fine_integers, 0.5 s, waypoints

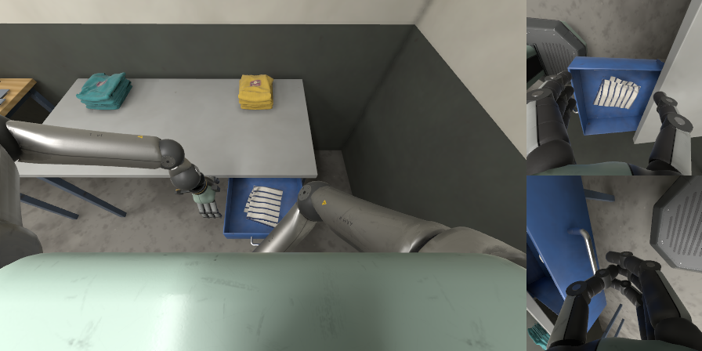R 226 -11 716, 50 -1 -87, -87 2 -50, 0, tips 0 -2 142, 23 -2 143, 0 10 147, -23 -3 143. L 410 188 900, 14 -11 -98, 99 0 14, 120, tips 0 70 145, 23 -68 146, 0 -68 147, -23 -68 147. Base. Head 0 60. Camera 121 2 1585, 50 0 -87, 0 -100 0
22645,-1136,71614,-19134,19498,-5211,0,0,-242,14248,2303,-200,14269,0,962,14729,-2303,-321,14268,40960,18817,90031,21045,20900,336,12032,0,6979,14481,2303,-6778,14633,0,-6824,14660,-2303,-6791,14661,0,0,0,8,10499

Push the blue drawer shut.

22998,-928,69428,-19110,19464,-5270,24,0,-549,14352,2303,465,14554,0,548,14627,-2303,352,14578,40979,18821,90037,21048,20903,345,11963,0,6901,14491,2303,-6691,14637,0,-6789,14670,-2303,-6704,14666,-6,4,-1,17,10473
